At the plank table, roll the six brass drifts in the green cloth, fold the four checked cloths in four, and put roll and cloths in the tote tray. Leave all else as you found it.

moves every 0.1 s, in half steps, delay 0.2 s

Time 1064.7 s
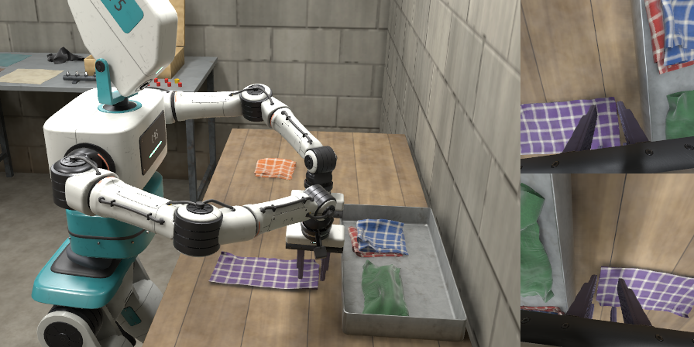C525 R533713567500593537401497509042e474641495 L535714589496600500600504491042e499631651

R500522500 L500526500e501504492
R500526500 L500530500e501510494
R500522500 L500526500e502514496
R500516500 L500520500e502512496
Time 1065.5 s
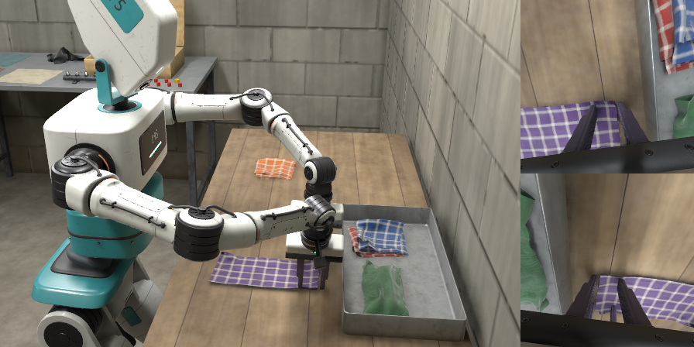C525 R533720567500593537401497509042e474644496 L535721588496600500599504491042e499633650

R500502500500500500497 L500504500502500500497
L500504500502500500496
hold
R500502500500500500496
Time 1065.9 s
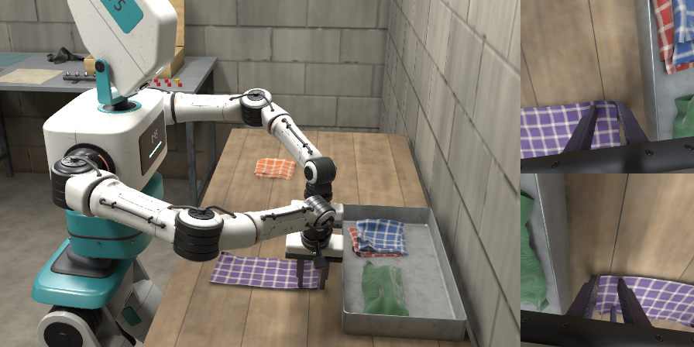C525 R533720567500593537401497509042e474644496 L535721588496600500599504491042e499634650

L500504500498500498497
R502502500500500500497
L502504500500500500497
R502502500500500500497
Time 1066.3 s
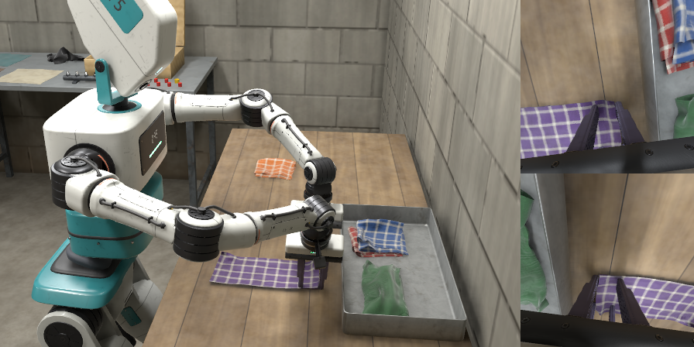C525 R533720567500593537401496509038e474644496 L535721588496600500599504491035e499634650

L502504502500500500497
R500502500500500500497
L502504502500500498497
R500502500500500500497
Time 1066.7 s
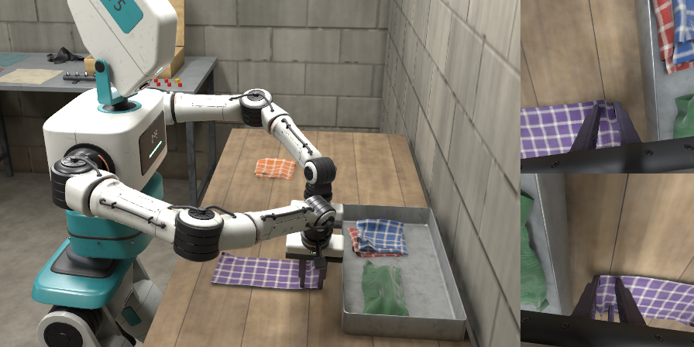C525 R533720567500593537401496509032e474644496 L535720588496600500599504491029e499634650

L502504500500500500497
R502502500500500500497
L502504502500500500497
R502504500500500498497
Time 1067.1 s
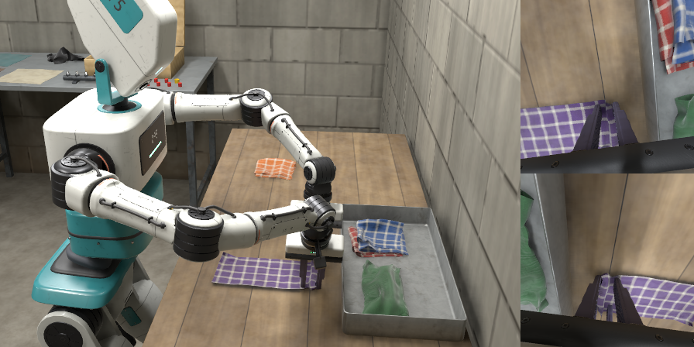C525 R533720567500593538401496509026e474644496 L535720588496600500599504491024e499634650

L500504502500500498497
R500504498500500500497
L502506500500500500497
R502504500500500500497
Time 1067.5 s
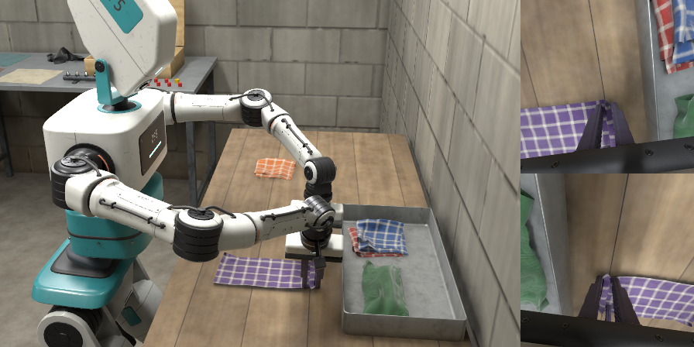C525 R533719567501593538400497509021e474644496 L535720588496600500599504490018e499634650

L502504502500500500497
R502504500500500500497
L502506502500500500497
R500504498500500500497
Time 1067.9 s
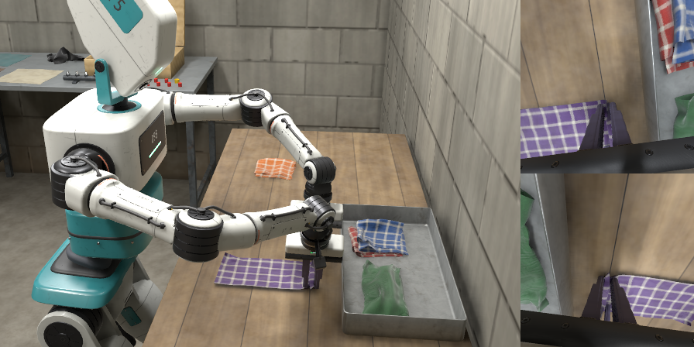C525 R533719567500593538400497509015e474644496 L535720588496600500599504490012e499634650

hold
hold
hold
hold
hold
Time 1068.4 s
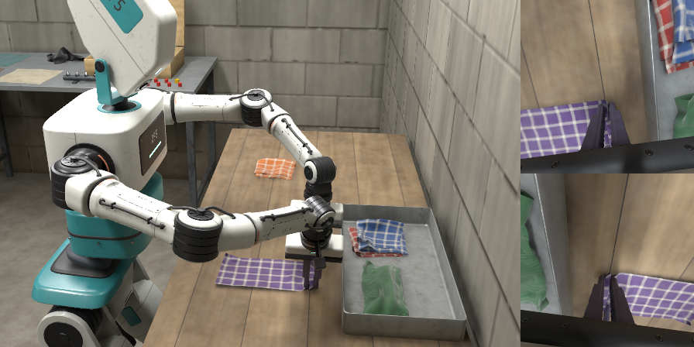C525 R533719567500592538400497509011e474644495 L535720588496600500599504490010e499634650

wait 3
R502502498 L502504502
hold
hold
R500502500498500500500
hold
hold
R500502500500500500494 L500504502500500500495
R500500500500500500494 L500504502500500500495
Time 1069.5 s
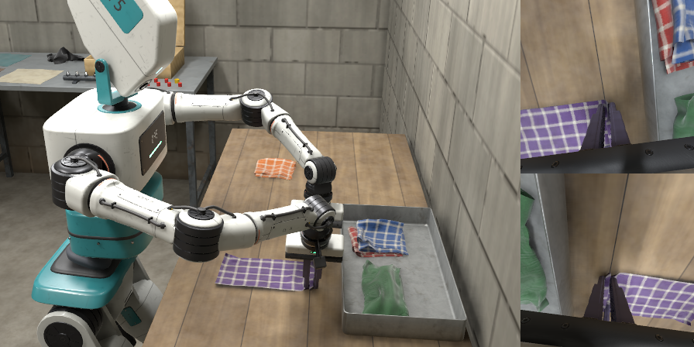C525 R533719567500593538400497509011e474644496 L535720588496600500599504490010e499634650

R502500500500500500494 L502504502502500498495
L502506504
L502504502500498500500
R500502500
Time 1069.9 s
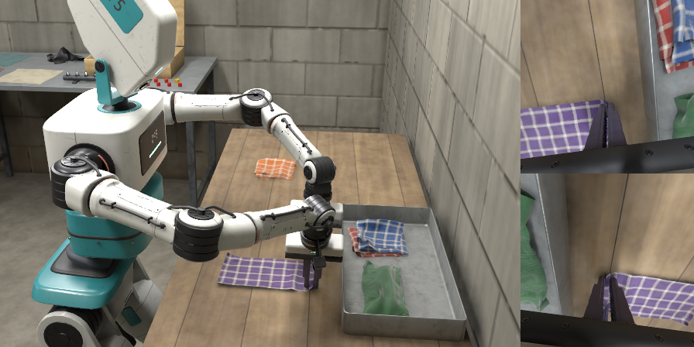C525 R533719567500593538400497509011e474644496 L535720588497600500599503490004e499634650

hold
hold
hold
hold
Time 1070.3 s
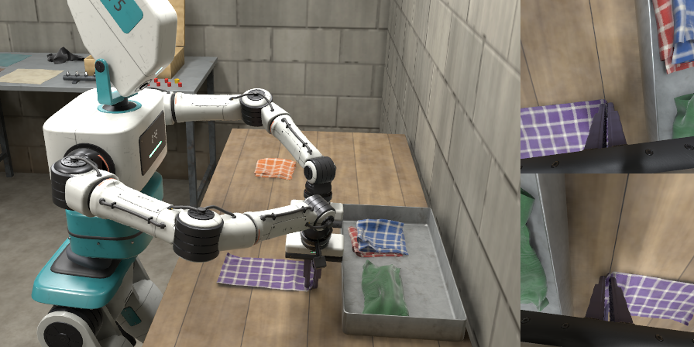C525 R533719567500593538400497509008e474644496 L535720588496600500600504491004e499634650

R500496498 L500498502
R498492498 L498494502
R496488500 L496488502
R496484500 L496486502
R496482500 L496484500
R496482500e497484494 L496482500
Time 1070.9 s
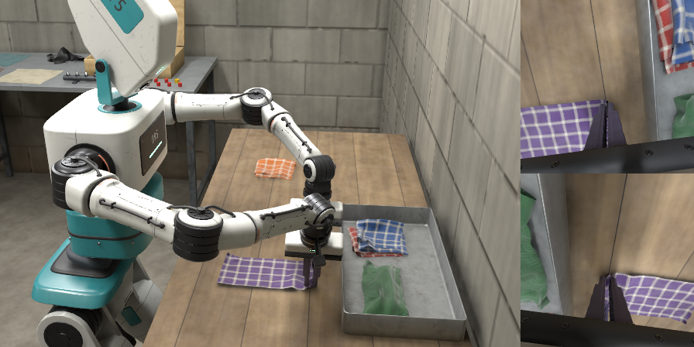C525 R532718567500593538400497509008e474644495 L534719588496600500600504491004e499633651

R496482500 L496482500
R496484500 L496482500
R496484500 L496484500
R496484500 L496486500e500486500
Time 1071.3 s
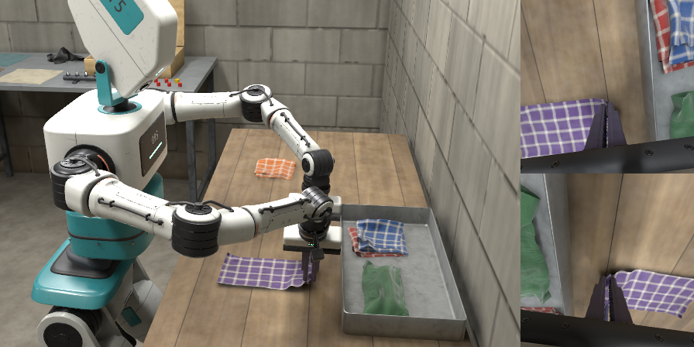C525 R531714567501593537400497509008e473641494 L533715588497600500600503491004e499631652

R496486500 L496486502e500484500
R496488500 L496486500
R496488500 L496490500
R498488498 L496490500
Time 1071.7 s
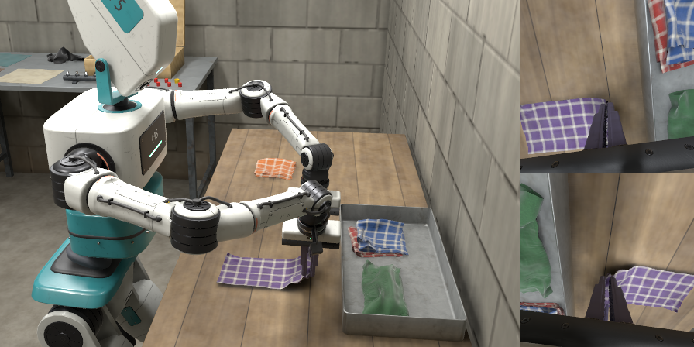C525 R530710567501593538400497509008e473639493 L532711589496600500600504491004e499628652

R498494498
L500498500
R500500500
hold
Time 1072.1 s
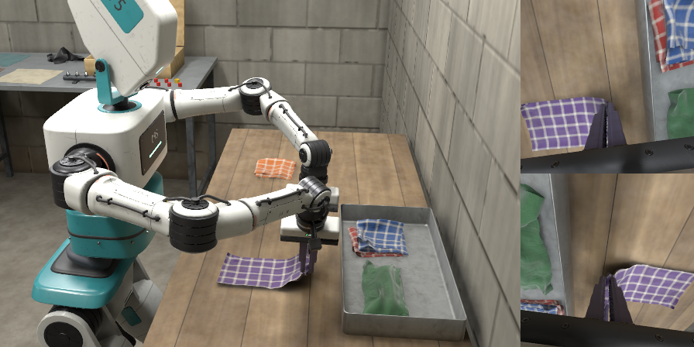C525 R530708567500593538400497509008e473638493 L532709589496600500600503491004e498627653

R500498500 L500498500
R498490500 L496490500
R492480501500500498500 L492480501502500498500
R488470501 L490470501
R486462500500500498500 L486462502500500496500
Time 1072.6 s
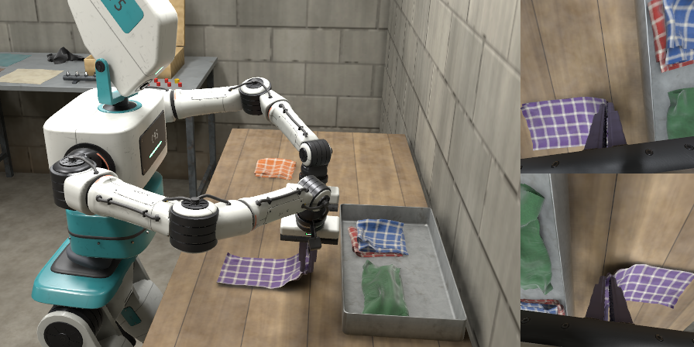C525 R530707567500593538400497509008e473637493 L531709589496600500600504491004e498626653

R482452502500500496500 L482452502
R478442503500500496500 L478442503500500496500
R476436503500500496500 L476436503499502494500e490458517
R476434503500500496500 L478434505499500494500e486454520
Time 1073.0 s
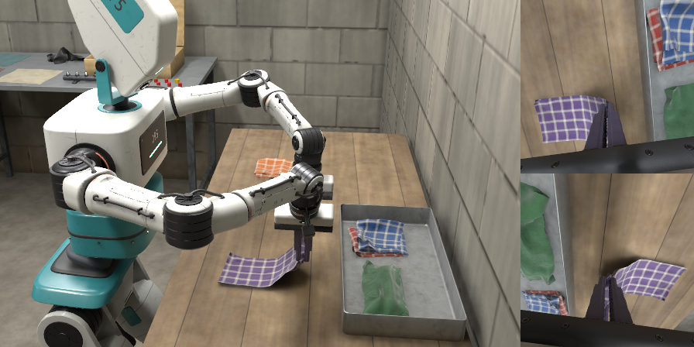C525 R527701567502593537400499509008e470634490 L529702589499600500600501491004e497621656

R478434503499500494500 L478434505499500494500e486456516
R482434504499500494500 L482434504501500494500e485462514
R485434506499498494500 L485434506501500494500e485464512
R487434506499498492500 L485434506499500494500e484462514
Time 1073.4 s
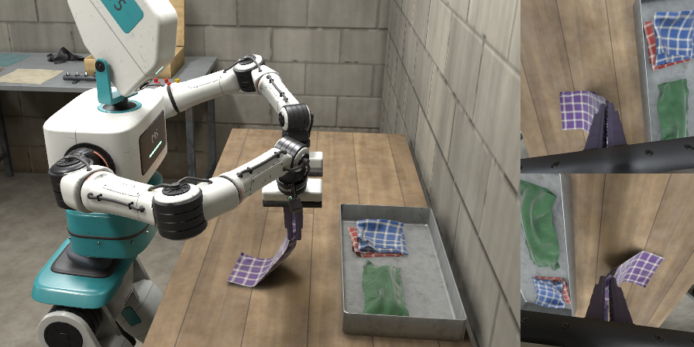C525 R522686568507593537401503510008e467627486 L524687590504600499600496491004e495612660

R487434506499500492500 L487434506499500492500e481462512
R487432506499500492500e488464499 L489434507499500492500
R491432507499500492500e490464503 L489434509499500492500
R495432511499500492500e493464507 L493432511501500492500
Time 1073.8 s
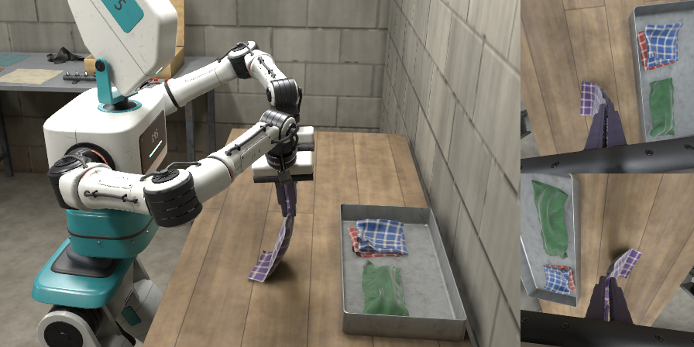C525 R518670569513592536401510509008e465620485 L520671591510599499599490491004e491603663

R506438519499500490500 L506436519501500490500
R519444526499500490500 L521442528499500490500
R534452534499500488500 L534454536499500488500
R543462541499500488500 L545464541501500488500
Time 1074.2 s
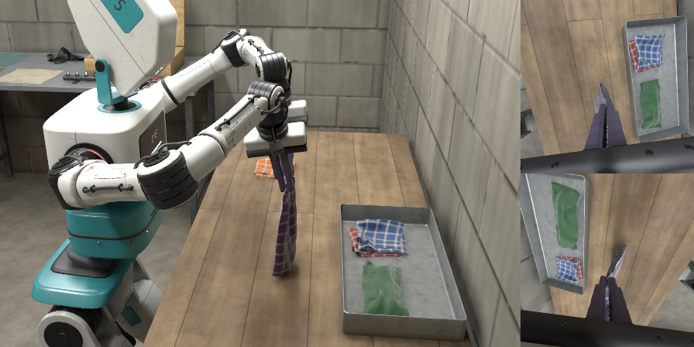C525 R517655572519591536402517509007e464612487 L519656594517598498598483491004e487596667

R549468543501500488500 L549468541501500488500
R551472542501500488500 L551472542499500488500
R553474540499500488500 L553474542499500488500e489496527
R555478542498500486500 L555476542501500488500
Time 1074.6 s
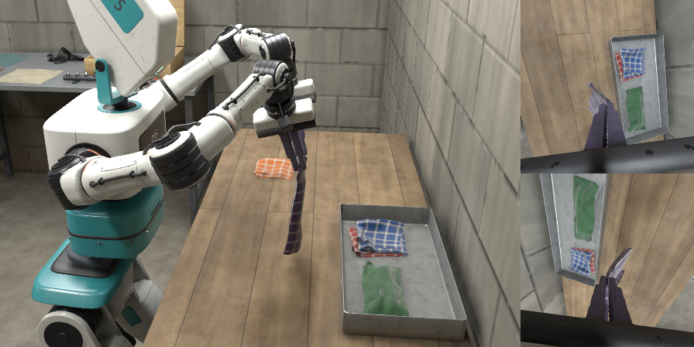C525 R525647579526590535403525509007e468607497 L527648601525597498596475491004e484595673

R555484538500500486500 L553484538501500488500
R552490532501500488500e513492541 L552492534499500488500
R550496530499502490500 L550496530499498488500
R547498527499502490500 L545498527499498488500
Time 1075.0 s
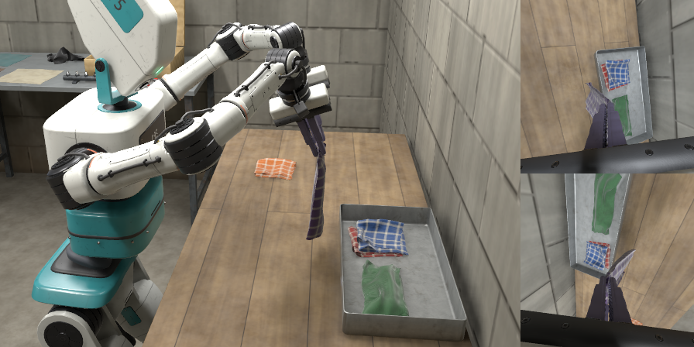C525 R538641589535587534407535508007e473605508 L540642611534594497594466491004e483595678

R543502523501500490500 L543500523501500490500
R539502520501500490500 L541502519501500492500
R534502518499500492500 L534504518499500492500
R530502517499500494500 L530502519499500492500
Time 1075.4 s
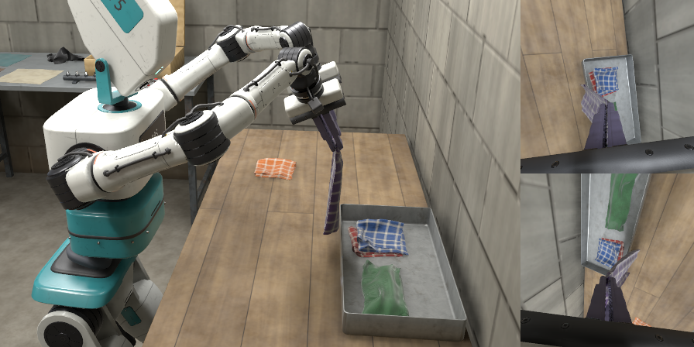C525 R549640595541585534409541508007e476605516 L551641617541591496591458492004e483597681

R528502515499500494500 L528500517499500494500e497502506
R528502513499500494500 L528500513499500494500e498500504
R525500511499500494500 L524500513499500494500
R521500512499502494500 L522502514500500496500
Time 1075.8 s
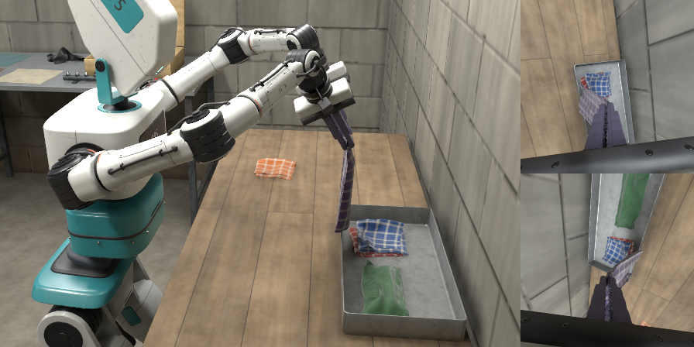C525 R556641599545583533411546508006e478606522 L558642621546589496588454492004e483599682

R519500512 L519502512500500496500
R517500508502500496500 L517500508500500496500
R509500505 L509500505
L502500502
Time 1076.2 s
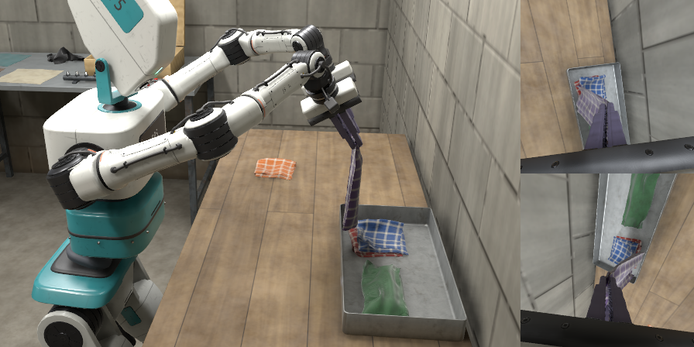C525 R561641602548581532413549508006e479607527 L563642624549587495587451492004e484600684

hold
hold
hold
hold
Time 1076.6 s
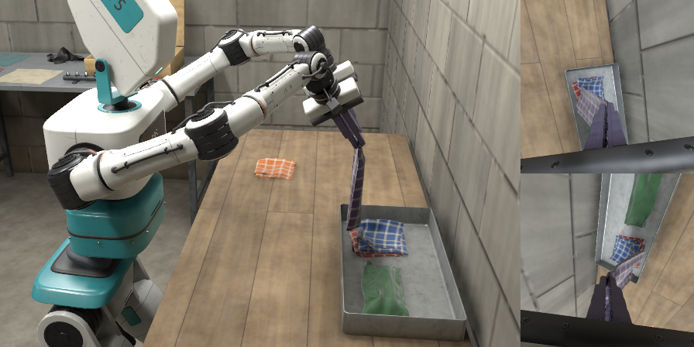C525 R562641602550580533414550508006e479607527 L564642624550587495586450492004e484601684

hold
hold
hold
R504502500 L504506502
R510504501 L510512501500500498500
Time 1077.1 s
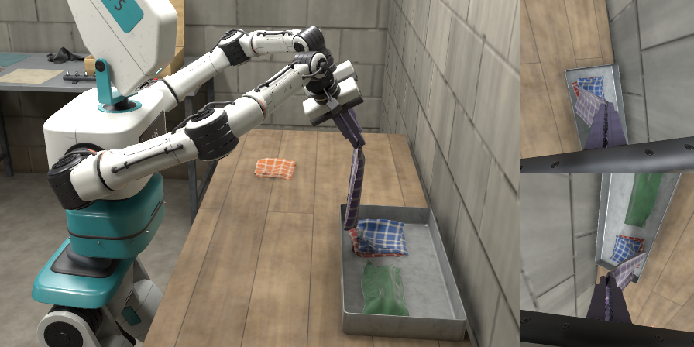C525 R562641602550580533414550508006e479607527 L564642624550587495586450492004e484601684

R514508502500500498500 L514520502
R516512500 L516524502502500498500
R512520501500500496500 L514530502502500496500
R510528501 L510536501500500496500
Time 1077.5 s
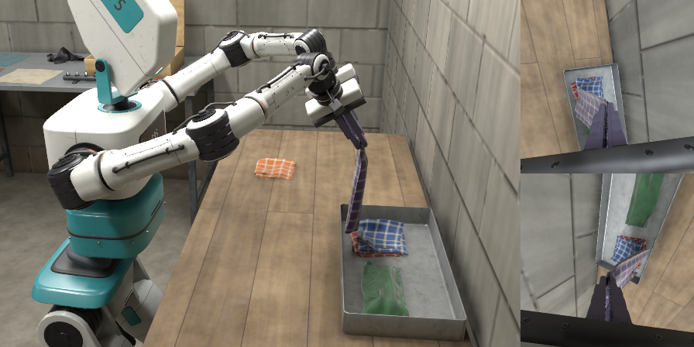C525 R564642603550580533414550508006e479608528 L566645624550586495586450492004e484602684

R508534499500500498500e503508494 L508540501
R512538499500500496500 L510540499500500496500
R522532497499502492500 L522534497499500492500
R532528496499500490500 L532528496499500490500e506510497
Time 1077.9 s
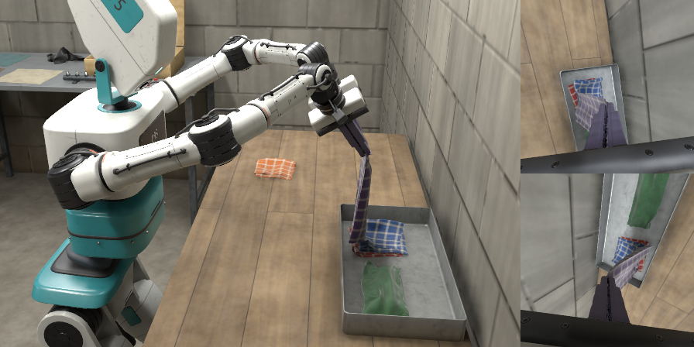C525 R566648603551579533415552508003e480610528 L568652625552585495585448492004e486605685

R536526496499500490500 L536524498499500490500
R538524496499500488500 L536522498499500488500
R536524496499500488500 L536526498499500488500
R534528496499500490500 L534528498501500490500
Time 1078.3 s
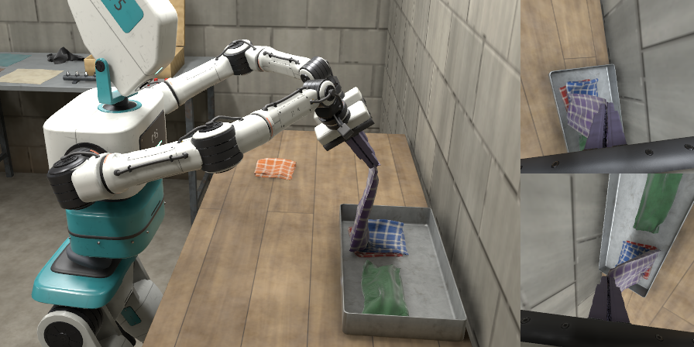C525 R571654602556576532418557507003e482614528 L574658624557582495582443492004e487608685

R532528498499500490500 L532530496501500490500
R532528496499500490500 L532530496499500490500
R530530497501500490500 L530530499499500490500
R532530496501502490500 L530528499499500490500
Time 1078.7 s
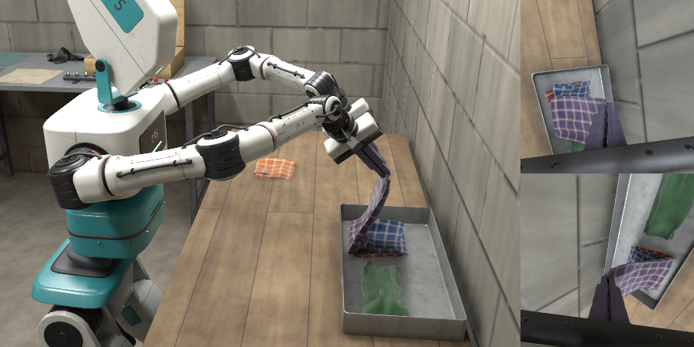C525 R579660601562572532423563507003e483619529 L581664623563577494577437492004e489612683

R532530496499502490500 L532530496499500490500
R532530498499500490500 L532530498499500490500e509516489
R532530498499500490500 L530530499499500490500e507516491
R530528497499500488500 L530530499499500488500e509520491
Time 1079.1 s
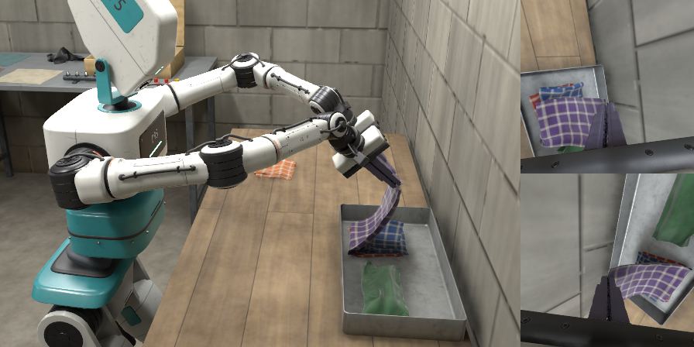C525 R587667601568567531428569507003e484625531 L589672622569572494572431493004e492617682

R528530497499500488500 L530530499499500488500
R530530497499500490500 L530530497499500490500
R530528497499500490500 L528528497499500490500
R526524497499500490500 L526526499499500490500
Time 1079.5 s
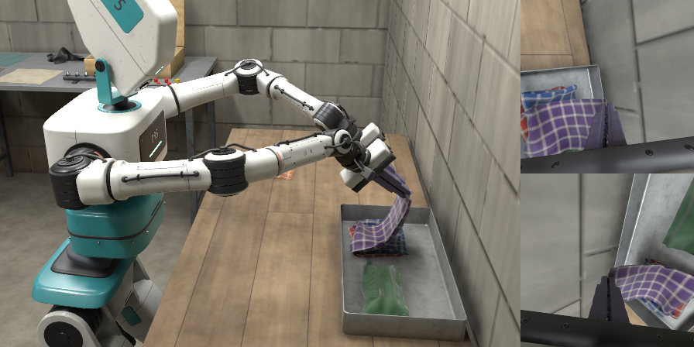C525 R594674600573561531434575506003e485630534 L596679622575566493566425494004e493621679

R522522497499500490500 L522522499499500490500
R522520497499502492500 L520520498501500492500
R518518498501502494500 L518518500501500494500
R516516498499500494500 L516516500499500494500
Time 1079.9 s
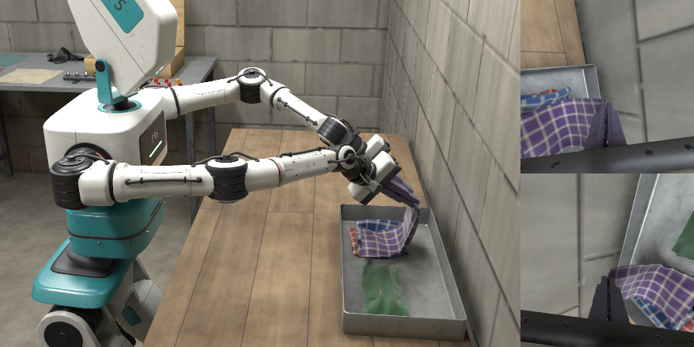C525 R599680600577556531440580505003e485636538 L602684621579561492560420495004e495627677

R514514498499500494500 L512514499499500494500
R512512499500500496500 L510512499
L506506499500500498500
L502502500500500498500
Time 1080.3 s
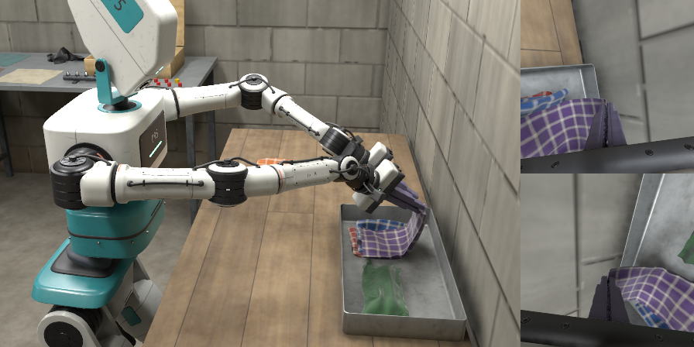C525 R603684599579553530443582505003e485640542 L605688621582557492557418494004e496631675

hold
hold
R494502501 L492500501500500502500
R484502500500500504500 L484502502501500506500
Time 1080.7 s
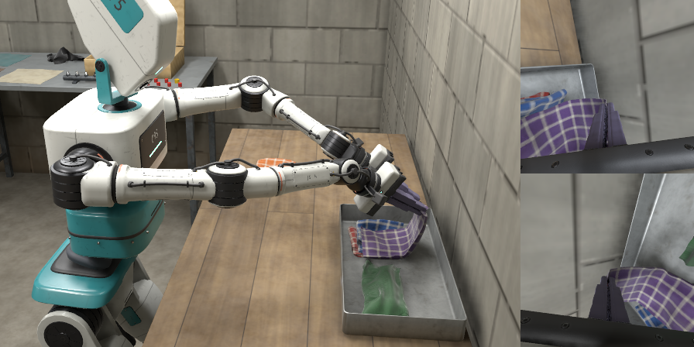C525 R604685599580552530444583505003e484641543 L606689621583556492556417495004e496632674

R476502501501500508500e505480477 L478502501501500508500
R472504499501500510500 L474504501501500510500
R466508500501500512500 L470508501501500512500
R462512500502500514500 L466512502501500512500
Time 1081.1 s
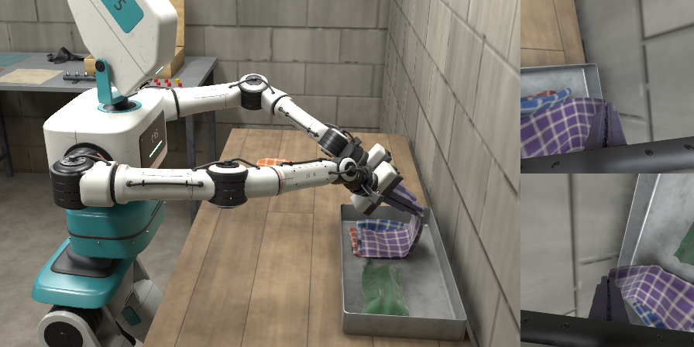C525 R602685599579554530442581505003e485639539 L604689621581558492558419494004e496630676

R460518503502500514500 L464516502502500514500
R460522503502500514500 L466520504502500514500e497490506
R460524503500500514500 L468524504502500514500e496488504
R462526504500500516500 L468524502502498516500e496496504
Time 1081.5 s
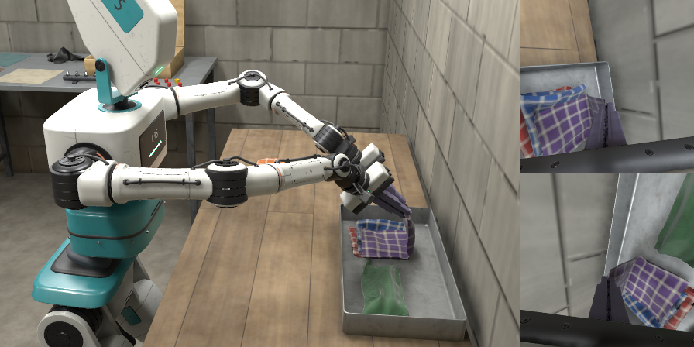C525 R593688600573561531434575506003e485636533 L596692621575566493566425493004e495628678

R464528504502500516500 L468526504502498516500e498498502
R464530504502500516500 L470528503502500516500e498500502
R466532502502500514500 L472526501500500514500
R468532502502500514500 L474526501500500514500
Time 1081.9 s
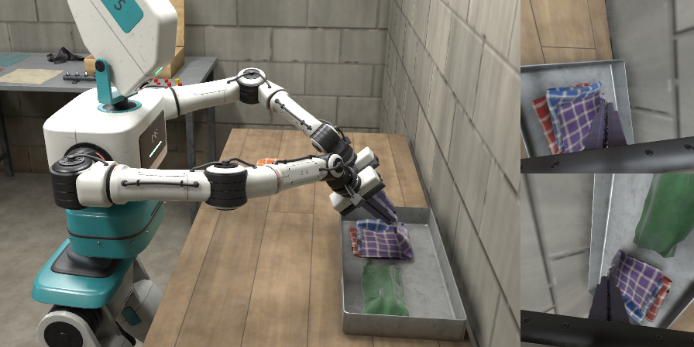C525 R584693601565569531426567507003e485636530 L588697622567574494574433493004e494627679

R472532503502500514500e500504498 L476526503502500514500
R474530503500500514500 L480524502502500514500
R478526503499500512500 L482522502501500512500
R482524502501500510500 L484518500501500510500
